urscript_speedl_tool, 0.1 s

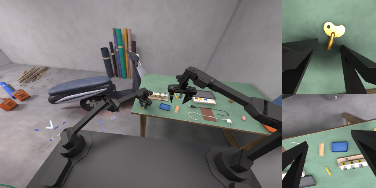R 226 423 408, -2 100 0, -99 -2 15, 66. L 29 701 606, -1 100 1, -78 -2 62, 36. Camera 1514, 0 66 75, 100 0 0

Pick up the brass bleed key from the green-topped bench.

speedl(in_tool([0.000, 0.000, 0.000, 0.00, 0.00, 0.00]), a=5) # right
rq_move(0) # right
speedl(in_tool([0.000, -0.005, 0.000, 0.00, 0.00, 0.00]), a=5) # left
rq_move(149) # left
